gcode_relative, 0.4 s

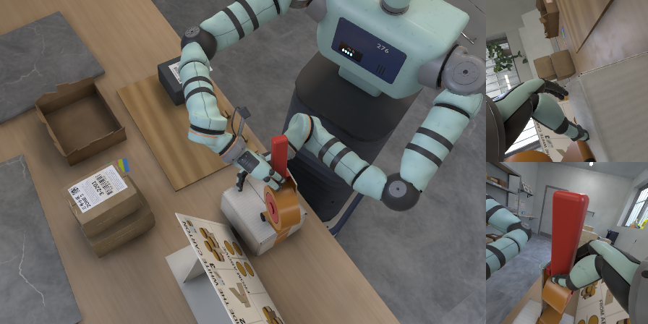R 503 16 294, -41 48 -78, 38 86 33, 15, tips 18 22 105, 17 50 106, 3 49 103. L 476 -40 115, 73 40 -56, -51 86 -5, 74, tips 13 4 105, 18 -82 105, 4 -83 106. Base. Camera 998 182 1282, -42 -23 -88, -60 80 8

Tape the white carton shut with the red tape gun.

T1 G91 G1 X-5.5 Y-15.0 Z0.0 A0.7 B-0.5 C1.4 S0.0
T1 M100 (thumb) -2.9 0.2 -0.7
T1 M100 (middle) -0.1 1.4 0.7
T2 G91 G1 X0.5 Y-0.2 Z7.6 A0.0 B0.0 C0.0 S68.1
